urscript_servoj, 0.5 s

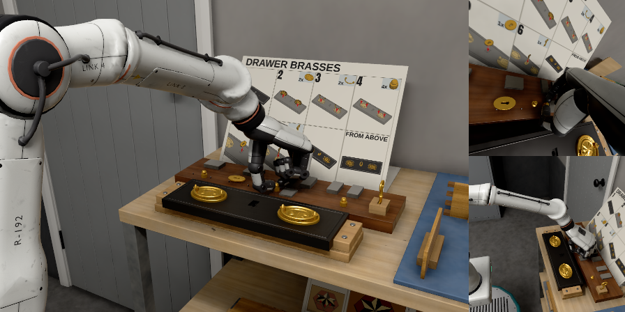R joints 3 8 102 -38 45 32, 673 -72 28, 0 0 -100, 87 -50 0, 0, tips 24 51 154, 26 80 156, 9 62 100, -14 57 89, -30 56 80. Torso joints 308. Base. Camera -158 -458 471, 80 47 -37, 50 -87 -3
servoj([0.0476, 0.1367, 1.7856, -0.6641, 0.7871, 0.5519])
rq_move(255)
set_thumb([0.024, 0.051, 0.154])
set_index([0.026, 0.080, 0.156])
set_middle([0.009, 0.062, 0.100])
set_ring([-0.014, 0.057, 0.089])
set_little([-0.030, 0.056, 0.080])
set_torso([0.308])
set_base([0.000, 0.000, 0.0000])

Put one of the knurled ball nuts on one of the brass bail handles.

servoj([0.0487, 0.1228, 1.7602, -0.6543, 0.8289, 0.5120])
set_thumb([0.025, 0.054, 0.153])
set_index([0.027, 0.077, 0.155])
set_middle([0.009, 0.062, 0.093])
set_ring([-0.014, 0.059, 0.083])
set_little([-0.030, 0.058, 0.075])
set_base([0.000, 0.000, 0.0005])
